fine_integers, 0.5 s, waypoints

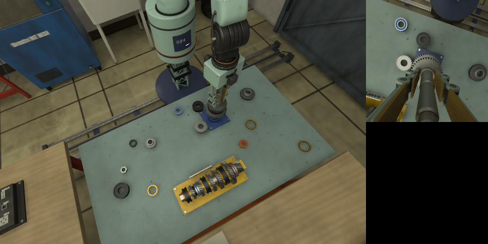R 655 -76 920, 0 0 -100, -17 98 0, 39. Camera 1006 -376 1618, -42 14 -90, 45 89 -7
65465,-7608,92000,-2731,31281,41,3852

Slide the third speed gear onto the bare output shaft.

65870,-7327,92220,-2732,31275,40,6183
